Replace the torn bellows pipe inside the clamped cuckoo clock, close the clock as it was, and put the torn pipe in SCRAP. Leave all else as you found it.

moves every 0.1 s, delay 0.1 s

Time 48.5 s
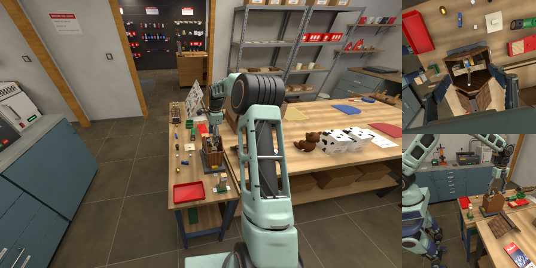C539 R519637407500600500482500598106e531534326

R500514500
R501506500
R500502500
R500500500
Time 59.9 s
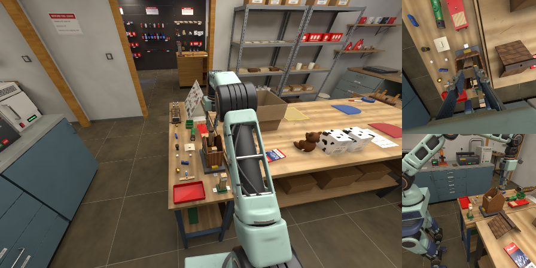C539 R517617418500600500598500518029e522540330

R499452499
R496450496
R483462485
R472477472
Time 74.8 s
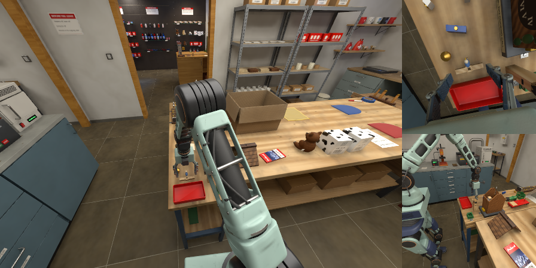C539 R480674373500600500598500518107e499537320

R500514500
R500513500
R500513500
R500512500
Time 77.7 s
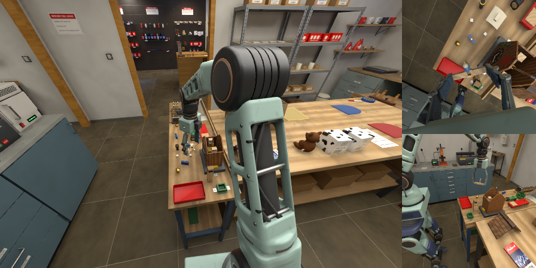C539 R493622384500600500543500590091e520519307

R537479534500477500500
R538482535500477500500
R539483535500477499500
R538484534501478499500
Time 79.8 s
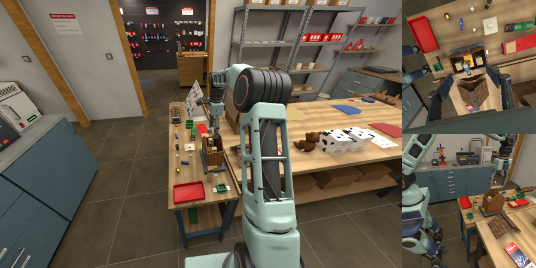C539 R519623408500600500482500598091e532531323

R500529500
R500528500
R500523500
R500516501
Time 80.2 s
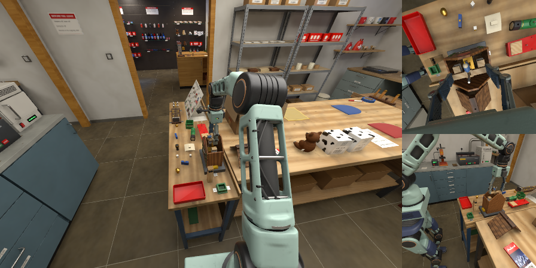C539 R519634407500600500482500598091e532534326

R500513500
R500512500
R500510500
hold
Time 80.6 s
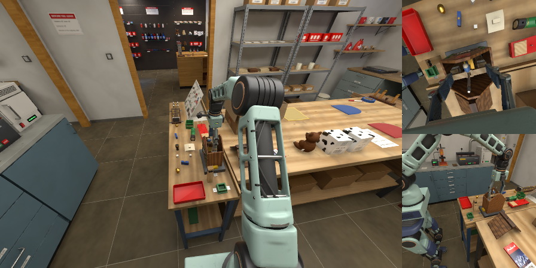C539 R519641408500600500482500598091e532536327

hold
R500500500
hold
R500500500500500500515
hold
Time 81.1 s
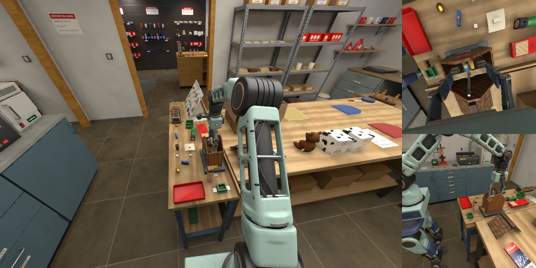C539 R519641408500600500482500598091e532536327

R500499500
hold
R500498500
R500491500
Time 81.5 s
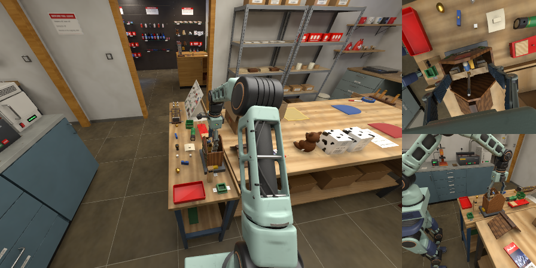C539 R519641408500600500482500598106e532536327

R500483500
R500475500
R503472500
R515473501
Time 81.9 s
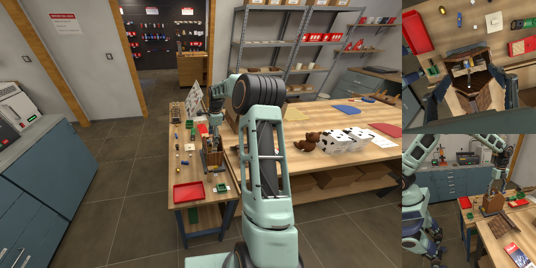C539 R519631408500600500482500598106e533533325

R529479501
R541494502
R545508502
R548515503
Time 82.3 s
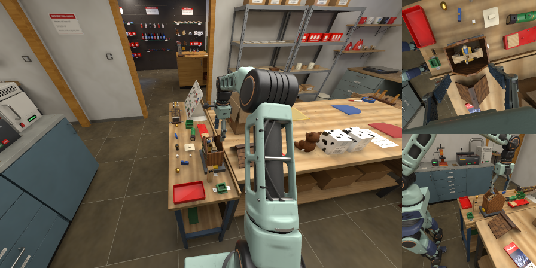C539 R533626408500600500482500598106e539532324

R547516503
R548515502
R547514502
R546514502
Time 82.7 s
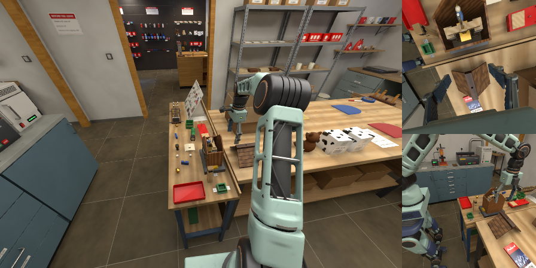C539 R556634409499600500482500598106e549536326

R543514503
R534511502
R523507501
R511503500
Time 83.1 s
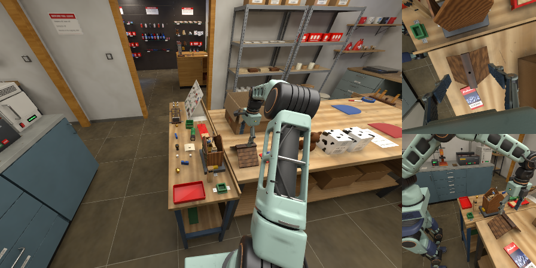C539 R571638410499600500482500598106e555541328

hold
hold
R500499500
hold
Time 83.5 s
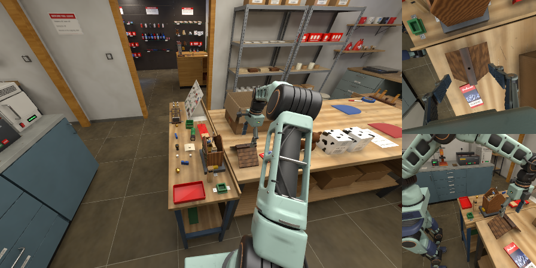C539 R572639410500600500482500598106e556541328

hold
hold
R500507500500500500460
R501513500500500500460
R501518500500500500460
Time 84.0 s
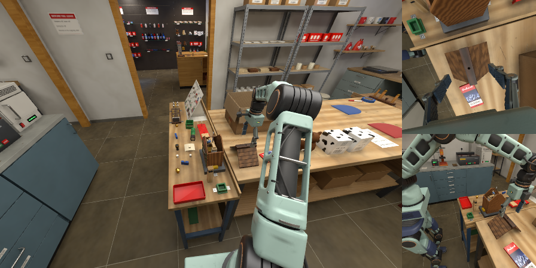C539 R572641410500600500482500598099e556542328

R500519500500500500460
R500517500500500500463
R500511500
R500505500
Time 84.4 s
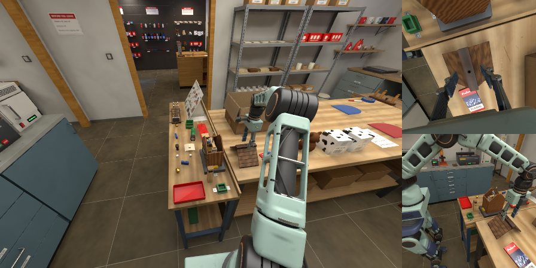C539 R573648410500600500482500598052e557545330

hold
hold
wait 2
R500500500500500500460
R500500500500500500460
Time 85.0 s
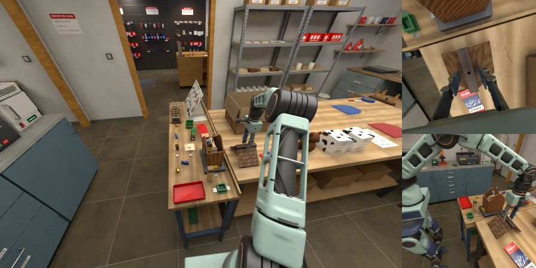C539 R573649410500600500482500598050e557545330

R500500500500500500460
R500500500500500500463
hold
hold
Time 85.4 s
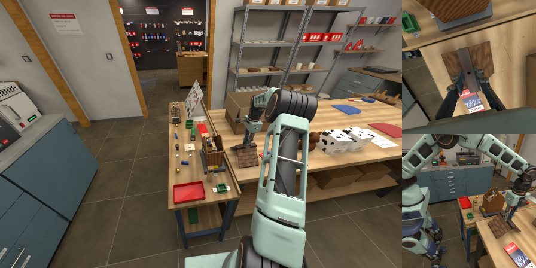C539 R573649410500600500482500598027e557545330

hold
hold
R500495500
R500487500
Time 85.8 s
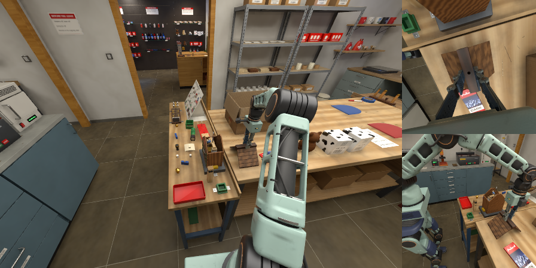C539 R573649410500600500482500598027e557544330

R498475500e493490495
R494464499
R484460499
R473463499
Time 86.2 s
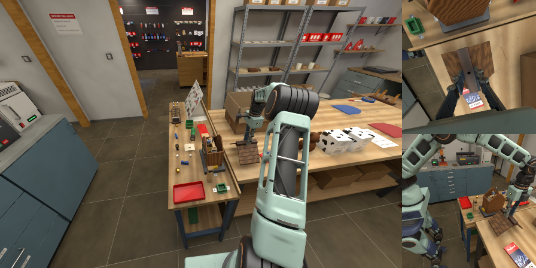C539 R571636410500600501482499598027e553539326

R465467499
R461469498
R461470497
R460470498
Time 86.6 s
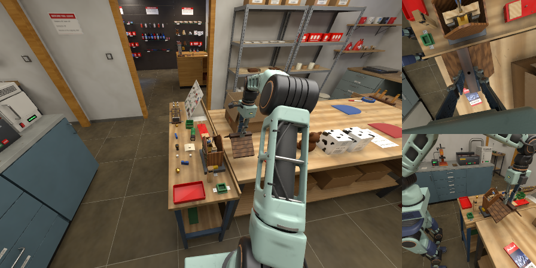C539 R553620409500600500482500598027e545532323

R460470499
R461471499
R461471498
R460471498
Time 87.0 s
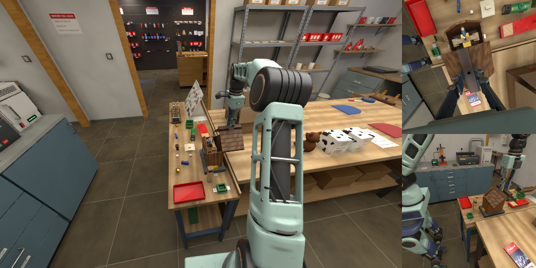C539 R536607408500600500482500598027e538529320

R461480498
R464498499
R473513499
R487519500
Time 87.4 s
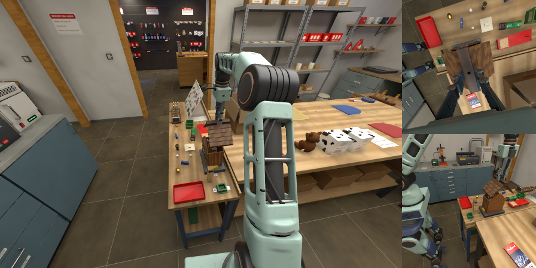C539 R521604408500600500482500598027e532529321

R497515500
hold
hold
hold
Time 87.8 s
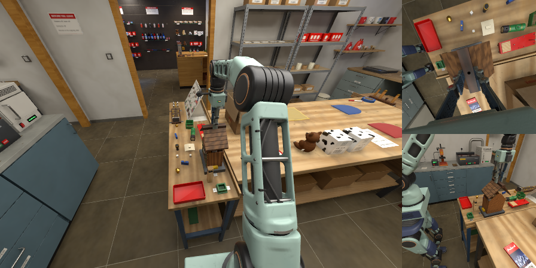C539 R519609408500600500482500598027e532529321

hold
hold
R499506499
R499512499
